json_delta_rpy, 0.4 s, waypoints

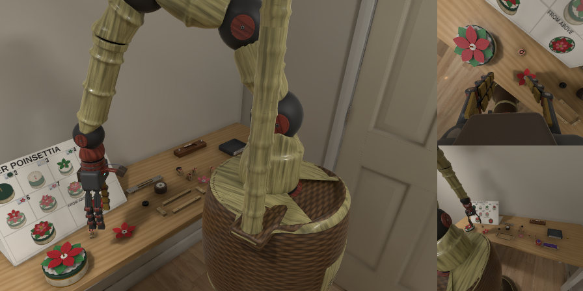R 470 238 934, 0 1 -100, 57 -82 -1, 78. Camera -257 674 1612, 50 -73 -47, -81 -58 4

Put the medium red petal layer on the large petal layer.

{"arm": {"position": {"x": 2.0, "y": -64.9, "z": -43.5}, "rotation": {"roll": -0.7, "pitch": -0.1, "yaw": -21.3}}}
